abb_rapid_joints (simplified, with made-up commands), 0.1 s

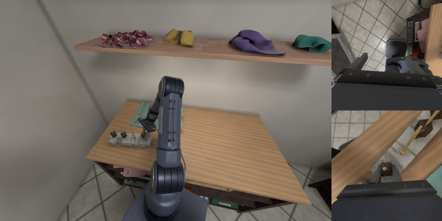R joints 56 32 6 101 14 49 -131, 354 -426 878, 18 47 -86, 93 -37 0, 27. L joints -12 3 6 77 -20 105 13, 371 246 1285, 0 0 -100, 0 -100 0, 110. Torso joints 558. Base. Head -64 43. Camera 8 -75 1576, 32 -65 -69, -90 -44 0
T_ROB_R: MoveAbsJ [56.2,31.8,5.6,100.6,14.2,48.6,-131.1], v10, fine, tool0;
T_ROB_R: g_MoveTo 27.3;
T_ROB_L: MoveAbsJ [-11.8,2.7,5.5,77.5,-20.0,105.1,13.0], v10, fine, tool0;
T_ROB_L: g_MoveTo 110.0;
Set_torso [557.8];
Set_base [0.0,0.0,0.0];
Set_head [-64.1,43.3];

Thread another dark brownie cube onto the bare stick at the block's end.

T_ROB_R: g_MoveTo 39.3;
Set_base [0.2,0.1,0.0];
